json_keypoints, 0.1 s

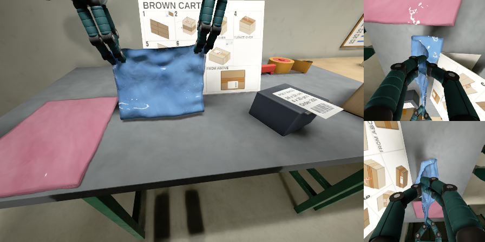R 531 -100 173, 0 14 -99, -100 0 0, 0, tips 0 -3 145, 12 0 145, -12 4 147. L 528 99 159, 0 -13 -99, 100 1 0, 0, tips 0 2 144, 12 -3 147, -12 -3 147. Base. Head -7 40. Camera 192 -10 235, 76 -9 -65, -12 -99 0
{"right": {"points": [530.8, -117.7, 291.5, 541.4, -100.4, 172.8, 521.4, -100.4, 172.7], "thumb": [0.0, -2.6, 144.7], "index": [11.5, -0.4, 145.2], "middle": [-11.5, 3.6, 146.7]}, "left": {"points": [527.8, 114.6, 278.4, 537.9, 99.0, 159.4, 517.9, 98.9, 159.4], "thumb": [0.0, 1.8, 144.0], "index": [11.5, -3.5, 147.4], "middle": [-11.5, -2.7, 147.1]}, "base": [0.0, 0.0, 0.000], "head": [-0.124, 0.705]}

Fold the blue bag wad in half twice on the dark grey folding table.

{"right": {"points": [528.2, -117.9, 303.0, 539.3, -100.6, 184.3, 519.3, -100.6, 184.2], "thumb": [0.0, 21.1, 129.2], "index": [11.5, -18.1, 134.7], "middle": [-11.5, -17.0, 134.5]}, "left": {"points": [526.5, 114.9, 289.9, 537.1, 99.2, 171.0, 517.1, 99.1, 170.9], "thumb": [0.0, -21.0, 129.5], "index": [11.5, 18.2, 135.1], "middle": [-11.5, 18.6, 134.4]}, "head": [-0.122, 0.703]}
